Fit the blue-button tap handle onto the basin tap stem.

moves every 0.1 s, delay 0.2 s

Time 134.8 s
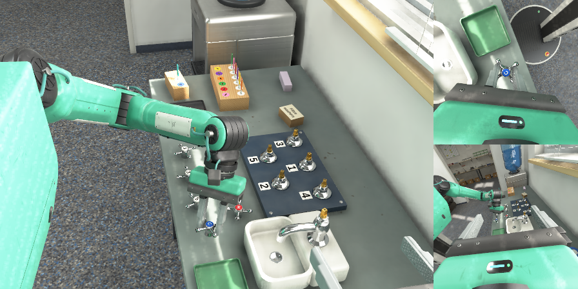C539 R544607339480517597598505519110e492649240 L497683408485590460406500535030e439663490

L528457500504497498500e542461505
L531459500504497498500e540460503
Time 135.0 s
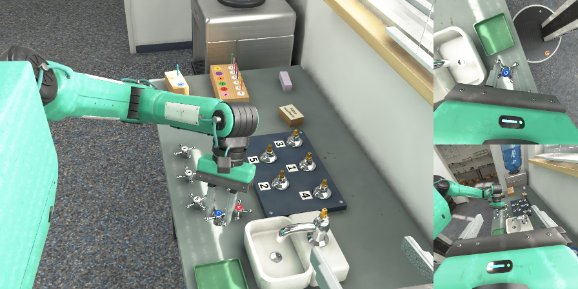C539 R544607339480517597598505519110e492649240 L502673408486592463406499533030e447658490

L536464501504497498500e538462498
L541471500504497498500e537464493
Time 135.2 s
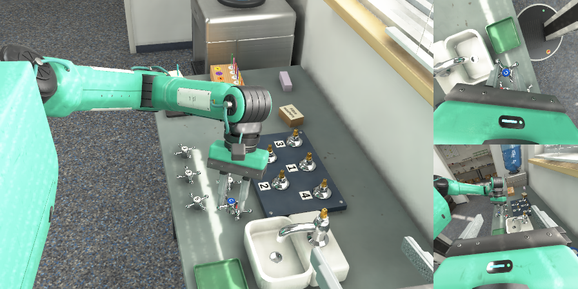C539 R544608339480517597598505519110e492649240 L509665408488593466405500531030e456649491

L545479500505498499500e535473487
L548487500505498498500e533477483
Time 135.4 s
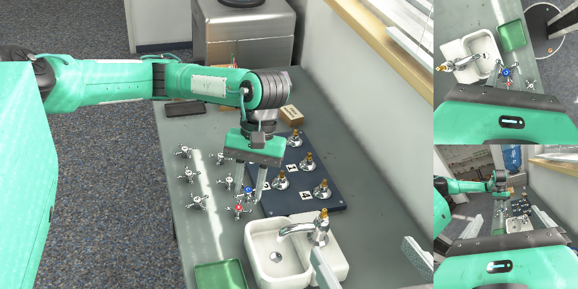C539 R544607339480517597598505519110e492649240 L517657408490594469404499529030e465641491

L549495499504497498500e529479483
L548500500504497498500
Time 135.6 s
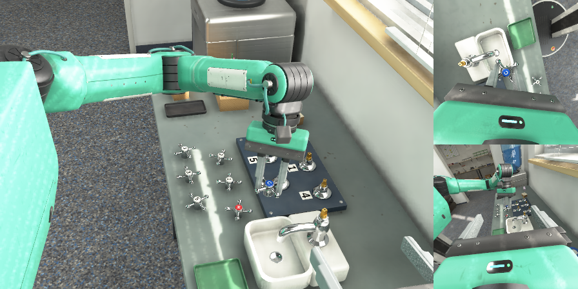C539 R544607339480517597598505519110e492649240 L528653408491596472404499528030e472634488

L541502500503498498500
L534503499502499498500
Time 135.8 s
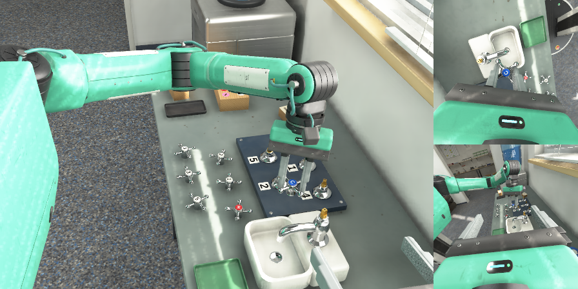C539 R544607339480517597598505519110e492649240 L539653408492597475403499525029e479629485

L525502500
L516501500
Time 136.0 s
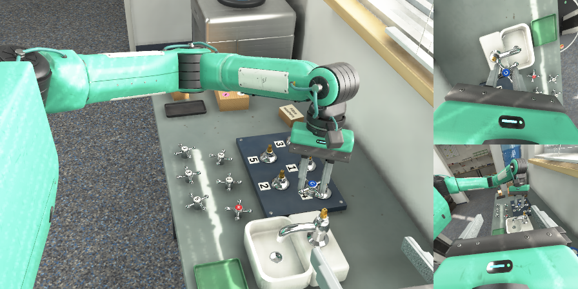C539 R544608339480517597598505519110e492649240 L548654408493597477403499524029e484627480

L507501500
L501500500
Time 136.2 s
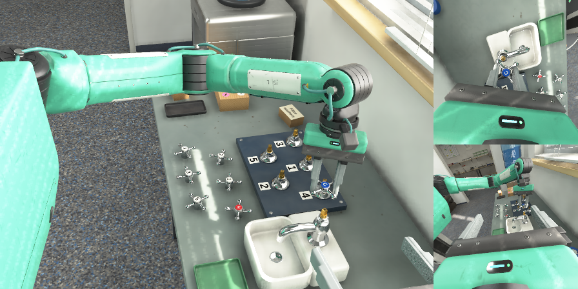C539 R544607339480517597598505519110e492649240 L553654408494597477403500524029e487626477

hold
hold
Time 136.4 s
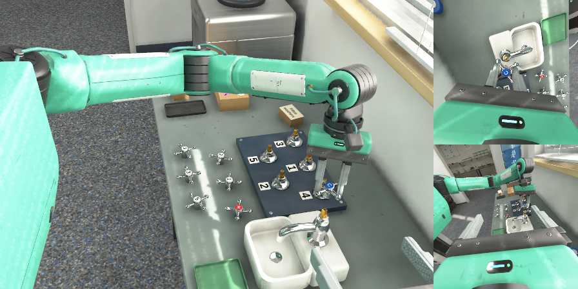C539 R544607339480517597598505519110e492649240 L555654408494597477403500524029e488626476

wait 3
L498501496499500501500
L497503491498499502500
